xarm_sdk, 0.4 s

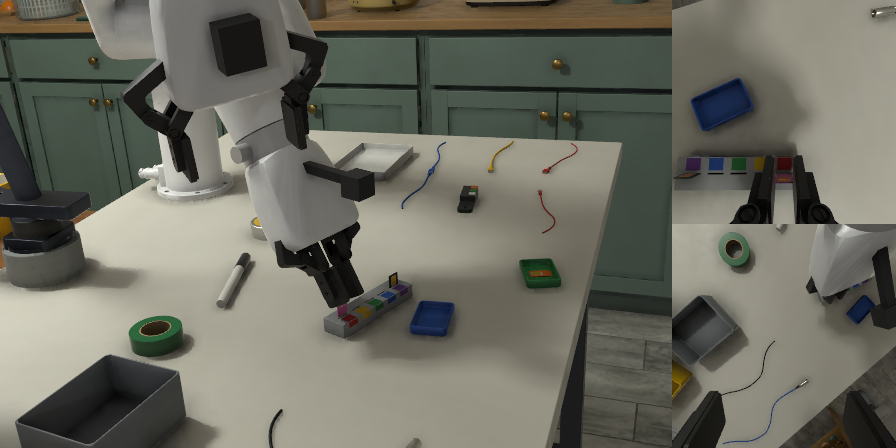R 412 -227 1075, 1 13 -99, 75 65 9, 89. L 436 -79 879, 45 -22 -87, -44 -90 0, 14. Camera 697 -842 1276, -30 88 -38, 95 29 -7
right.set_servo_cartesian([412.1, -227.3, 1075.4, 174.5, -5.5, 131.4])
right.set_gripper_position(850)
left.set_servo_cartesian([435.9, -78.9, 879.3, 179.9, -29.8, -25.8])
left.set_gripper_position(134)

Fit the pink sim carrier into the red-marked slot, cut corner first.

left.set_servo_cartesian([437.0, -79.2, 876.2, 179.8, -29.9, -25.8])
left.set_gripper_position(45)
